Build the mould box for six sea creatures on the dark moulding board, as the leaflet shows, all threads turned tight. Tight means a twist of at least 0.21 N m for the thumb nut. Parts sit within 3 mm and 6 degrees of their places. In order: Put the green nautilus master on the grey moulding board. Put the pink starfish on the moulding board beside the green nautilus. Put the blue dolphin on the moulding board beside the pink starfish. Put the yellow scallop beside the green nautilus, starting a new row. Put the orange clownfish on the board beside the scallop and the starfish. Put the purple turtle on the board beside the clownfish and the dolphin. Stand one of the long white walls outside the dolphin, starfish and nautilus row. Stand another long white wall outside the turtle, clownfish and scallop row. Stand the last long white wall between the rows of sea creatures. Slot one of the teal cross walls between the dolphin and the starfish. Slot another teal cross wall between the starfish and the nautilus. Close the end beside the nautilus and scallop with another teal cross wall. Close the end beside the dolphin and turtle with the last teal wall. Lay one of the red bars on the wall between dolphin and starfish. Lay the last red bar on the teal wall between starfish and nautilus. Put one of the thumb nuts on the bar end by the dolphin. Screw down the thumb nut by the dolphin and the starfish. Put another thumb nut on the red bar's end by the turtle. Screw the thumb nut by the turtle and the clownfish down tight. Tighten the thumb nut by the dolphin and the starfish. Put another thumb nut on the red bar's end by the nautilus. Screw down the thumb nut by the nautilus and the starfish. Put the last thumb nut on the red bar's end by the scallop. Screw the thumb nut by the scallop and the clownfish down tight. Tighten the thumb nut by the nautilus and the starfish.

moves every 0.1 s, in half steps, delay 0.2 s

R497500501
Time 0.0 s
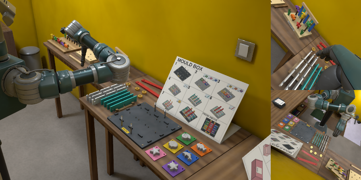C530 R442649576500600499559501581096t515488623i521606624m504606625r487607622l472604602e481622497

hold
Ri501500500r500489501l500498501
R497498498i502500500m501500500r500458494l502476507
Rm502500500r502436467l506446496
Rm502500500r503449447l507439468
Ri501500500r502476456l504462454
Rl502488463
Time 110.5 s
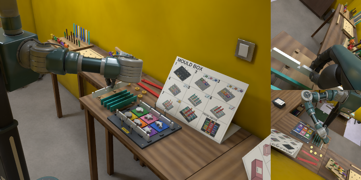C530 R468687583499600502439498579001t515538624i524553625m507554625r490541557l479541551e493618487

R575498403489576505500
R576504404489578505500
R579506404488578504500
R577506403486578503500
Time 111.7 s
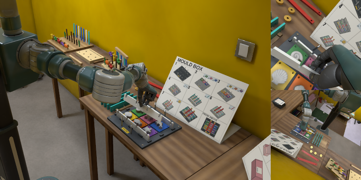C530 R512685527485598490573518566001t515537624i524553625m506554625r490542556l478542551e476611441

R498514499
R497504501
hold
hold
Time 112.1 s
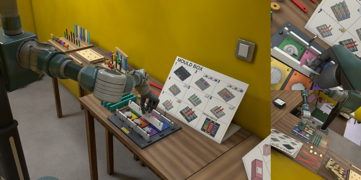C530 R515693524484598488578520559001t515537624i524553625m506554625r490542556l478542551e477611442

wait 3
R496498499
hold
R496498499
hold
hold
R497508501
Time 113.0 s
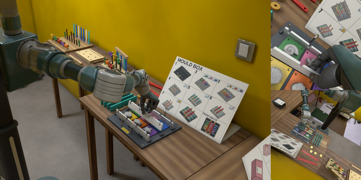C530 R514693524484598488578519559001t515537624i524553625m506554625r490542556l478542551e477611442

R497516501
R497518501498500499500
R497510501
hold
hold
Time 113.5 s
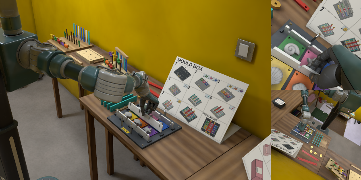C530 R514696525485598488578520559001t515537624i524553625m506554625r490542556l478542551e478612443

hold
R498504499
R500512500
R500512500
R501508503
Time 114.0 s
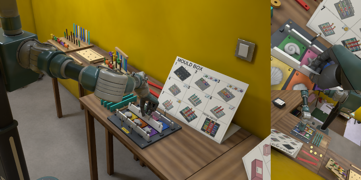C530 R514696525485598488578520559001t515537624i524553625m506554625r490542556l478542551e478612443

R501504503
R502502504501500498500
R498500499507500490500
R492500494513500482500
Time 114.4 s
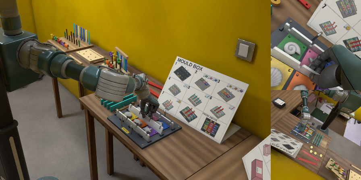C530 R515699525485598488578520559001t515537624i524553625m506554625r490542556l478542551e479612445

R485500487520500475500
R480498486520500475500
R482498490514500483500
R487498494
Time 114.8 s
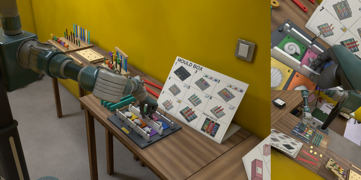C530 R515699524495600495580507560001t515537624i524553625m506554625r490542556l478542551e477611441

hold
hold
R499500502
R501500503
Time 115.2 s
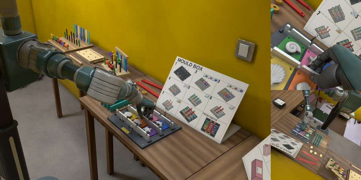C530 R513699523502600501580497560001t515537624i524553625m506554625r490542556l478542551e474610438

R501502503t503514495m499494497r500501499
hold
hold
R497500498
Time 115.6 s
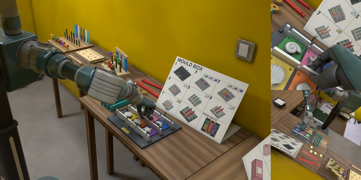C530 R513699523502600501580498560001t516537624i524553625m506554625r490542556l478542551e474610438

hold
hold
R497500501
Rt501507498i499496499m500497499
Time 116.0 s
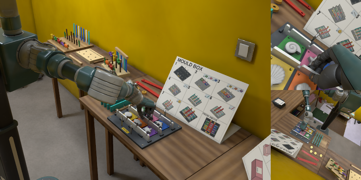C530 R513699523502600501580498560001t516537624i524553625m506554625r490543556l478542551e474610438

Rt501500500i500499500m500499500
Rt500499500i500501500m500501500
Rt500499500i500502500m500502500
Rt500498500i500503500m500503500
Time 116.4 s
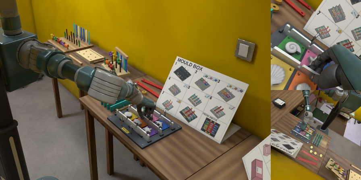C530 R513699523502600501580498560002t516536624i524554626m506554625r490543556l478542551e475610439

Rt500498500i500503500m500503500
Rt500496500i500506500m500506500r500500503l500499503
Rt500498500r500499503
Rr500498507l501498506
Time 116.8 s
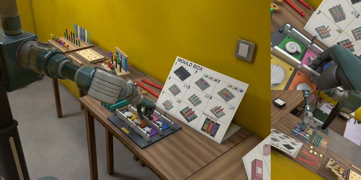C530 R513700523502600501580498560007t516534625i524556626m506557625r490543556l478542551e475611439

Rr500499504l500499504
Rl500500503
Rm501502501r500500502l500500502
hold
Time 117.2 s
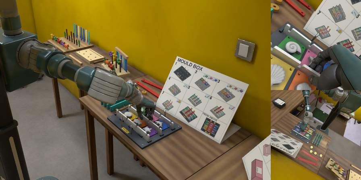C530 R513700523502600501580498560014t515532625i524561626m506561625r490541562l478540556e475611439

Rr500500502
Rr500500502l501500501
hold
Rl501500501
Rr500499501
R499500502
Rm500503501
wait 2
R495478507500496500500
R487458518500486500500
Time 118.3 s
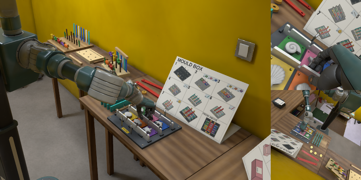C530 R513699523502600501580498560014t516532625i524561626m506561625r490540566l479539559e475611439

R467460548500462500500m500501500
R444480578499436502500m500499499
R431494599499420502500m500498499
R432498604499418502500
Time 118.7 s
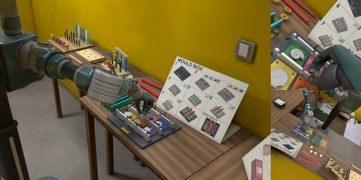C530 R509693530502600501568498573015t516532625i524561626m507564626r490540566l479539559e474610438

R431498603499416502500
R432496601500416500500
R430496600502416501500
R429496602502416501500e541524602
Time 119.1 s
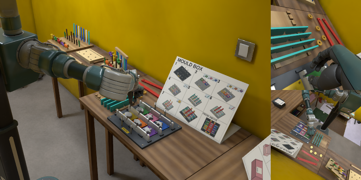C530 R496693550501600501518499598015t516532625i524561626m507562625r490540566l479540559e482614449

R429496602500416500500
R434496598500420500500
R441504581502432501500
R455508561502448501500
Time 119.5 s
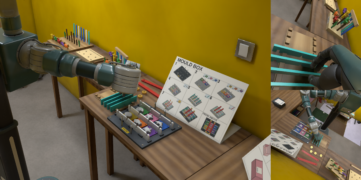C530 R483692571501600501462499593015t516532625i524561626m507562625r490540566l479540559e490619469

R473512532500470500500
R488512511
R498508499
hold
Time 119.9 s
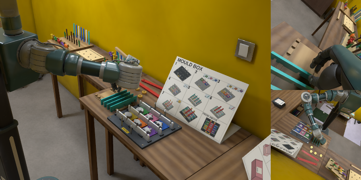C530 R476694582500600501436499577015t516532625i524561626m507562625r490540566l479540559e492624487

hold
hold
R497514501
R498528499
R497530498
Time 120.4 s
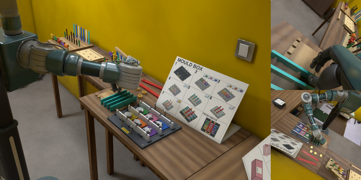C530 R476695582500600501436499577015t516532625i524561626m507562625r490540566l479540559e492625487

R496520499501500498500
hold
hold
R498498499
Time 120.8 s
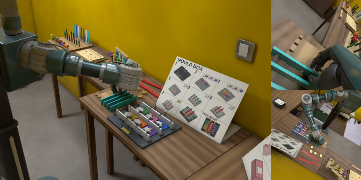C530 R476700582500600502436499577015t516532625i524561626m507562625r490540566l479540559e492627488

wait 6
Rt499505500i500494500m500495500
hold
Rt500505500i500493500m500495500
Rt500505500i500493499m500495500
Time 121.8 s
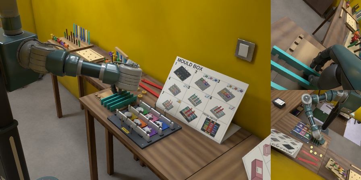C530 R476701582500600502436499577013t515533625i524561626m507561625r490540566l479540559e492627488

Rt500505500i500495499m500495500
Rt500500499i499499499m500495500
R497500498t501506498i498496499m500499499
Rt501512496i498494498m499497498r500501498l500500499
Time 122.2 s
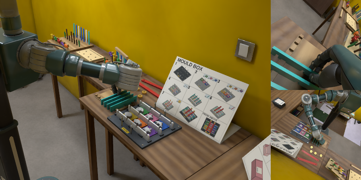C530 R476700582500600502436499577003t515536625i525554626m507555626r490540566l479540559e492627488

Rt502518494i498492497m499496497r500500497l500500497
Ri498491497m499494497
Rr500500497
Rr500500497l501501498
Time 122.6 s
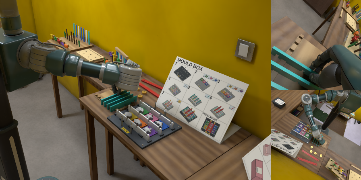C530 R476701582500600502436499577001t515537625i524554626m506554625r490540564l479540558e492627487

Rl501501498
Rr500500497l501501498
Rl500500498
R497496501
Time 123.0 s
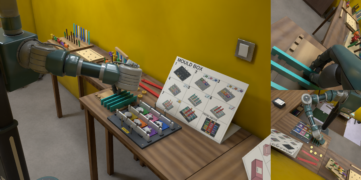C530 R476701582500600502436499577001t515538625i524554626m506554625r490540560l479541555e492627487

R497484501t501515495r500501498l500500498
R497466501e503480495
R498440499
R503420492i498491496r500501498l500501499
R521418470
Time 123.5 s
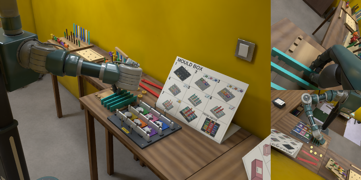C530 R476698582500600502436499577001t515538625i524554626m506554625r490541558l479541552e492626487

R543432442500502500500
R560462417i498492497r499502499
R571488405
R572506399498502499500
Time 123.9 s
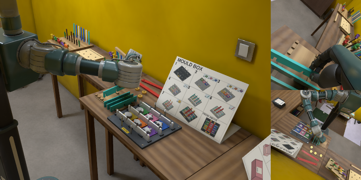C530 R480683576500600502436499577001t514538625i524553626m506555625r490542556l478542551e492620479

R574508400
R571508401498502499500
R571506401
R571506401497502501500
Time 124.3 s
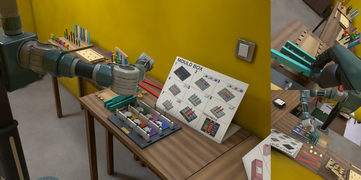C530 R495682557501600502438499578001t514538625i524553626m506555625r490543556l478542551e488618464

R574506400
R573508402498502499500
R570508407
R554512423500502500500
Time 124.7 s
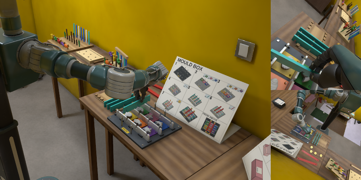C530 R510684536501600501438500579001t514538625i524553626m506555625r490543556l478542551e484615454

R539514444500502500500
R519516469
R505512489
R497506501
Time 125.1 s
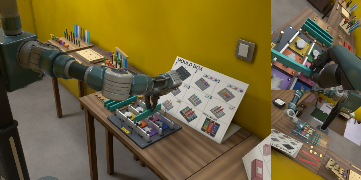C530 R522686520501600502440499580001t514538625i524553626m506555625r490543556l478542551e483614450

hold
hold
hold
R497500501502506501500
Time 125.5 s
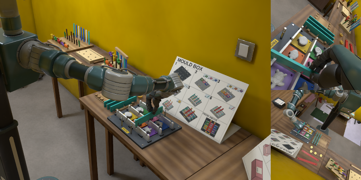C530 R523688519502600501440500580001t514538625i524553626m506555625r490543556l478542551e483615451

R497500501501512503500
R498500499501512503500
R497498501502508501500
R497500501502504501500
hold
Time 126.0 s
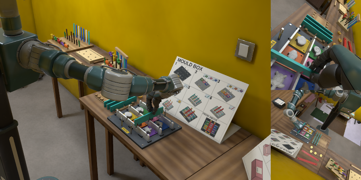C530 R523689519500600502444499583001t514538625i524553626m506555625r490543556l478542551e482615450

hold
hold
R496500499
R496506499t502515495m500493496
R497512498502500501500
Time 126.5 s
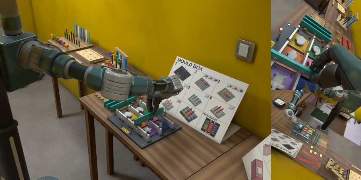C530 R523689519499600502446498584001t514538625i524553626m506555625r490543556l478542551e482615450

R498518499
R497520501
R497520501
R497516501
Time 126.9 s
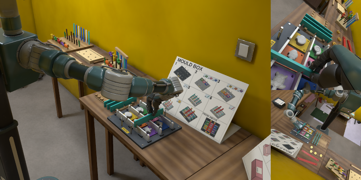C530 R523691519499600503446497584001t514538625i524553626m507555625r490543556l478542551e483615450

R498512499
R496508499
R496506499
hold
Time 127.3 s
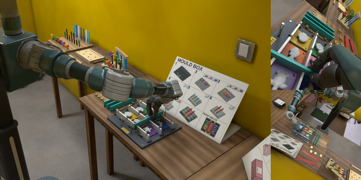C530 R523695519499600503446497584001t514538625i524553626m507555625r490543556l478542551e483616452

hold
hold
R498500499
R498502499
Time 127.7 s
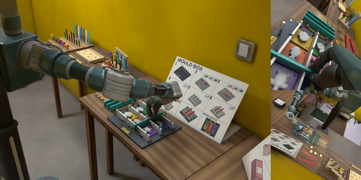C530 R523696519499600503446497584001t514538625i524553626m507555625r490543556l478542551e483617452

R496504499
R496504499
R497504501
R497504501
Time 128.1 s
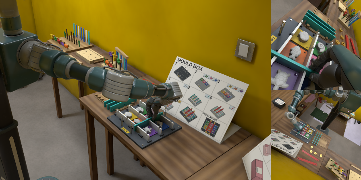C530 R523697519499600503446497584001t514538625i524553626m507555625r490543556l478542551e483617452

R497506501
R498506499
R498504499
Rt503515495
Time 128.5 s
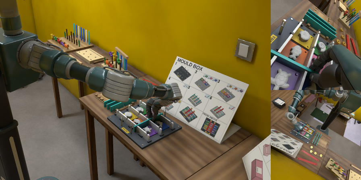C530 R523698519499600503446497584001t514538625i524553626m507555625r490543556l478542551e484617452

hold
hold
Rt501508498i499496499m499496499
Rt499500500i500499500m500499500
Rt500499500i500501500m500501500
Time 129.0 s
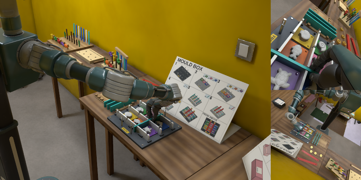C530 R523699519499600503446497584001t515538625i524553626m507555625r490543556l478542551e484617453

Rt500499500i500502500m500502500
Rt500498499i500503499m500503499
Rt500497500i500503500
Rt500495500i500507500m500505500r500498504l500499502
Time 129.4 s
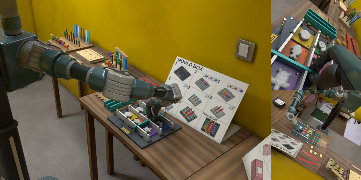C530 R523699519499600503446497584005t514536625i524555626m507557626r490543556l478542551e484617453

Rt501497500i499506500r500499503l501498505
Rr500498507l500499504
Rr500500504
Rr500500504l500500502
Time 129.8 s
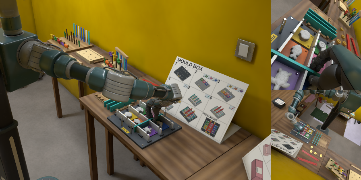C530 R523699519499600503446497584015t515532625i524561626m507561625r490542559l478540554e484617453

Rr500500502
Rr500500502
Rr500500502l500500502
Rr500500502
R496494499r500499501
R494476501r500499501l501500501
R492454509
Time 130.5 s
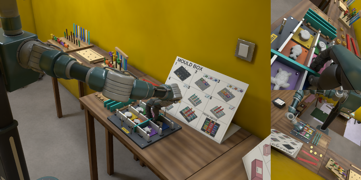C530 R523699519499600503446497584015t515532624i523562626m507562625r490541565l478540558e484617453

R470452540499498497500l501499501
R444464573499494497500
R424482596
R419494602500494500500
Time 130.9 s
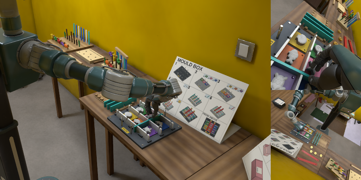C530 R521692522500600503446497584015t515532624i523562626m507562625r490540566l479540559e483616451

R418502604500494500500
R418504604500492500500
R418502604501494498500e522518559
R418502604501494498500e522516566
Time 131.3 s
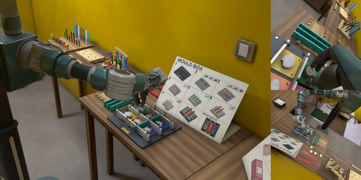C530 R506691542500600502442498581015t515532624i523562626m507562625r490540566l479539560e485618456

R419502602499494497500e521520575
R423506597498494499500e517524577
R436510582500496500500e513520570
R452514559501496498500
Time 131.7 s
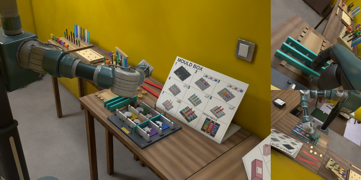C530 R491691563500600502438499579015t515532624i523562626m507562625r490540566l479539560e490622470

R474514531
R489510509
R498506499
R498502499
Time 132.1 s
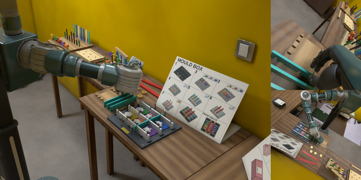C530 R481694576501600501436499577015t515532624i523562626m507562625r490540566l479539560e492625481

R497500501
hold
hold
R498514499499500502500
R498528499
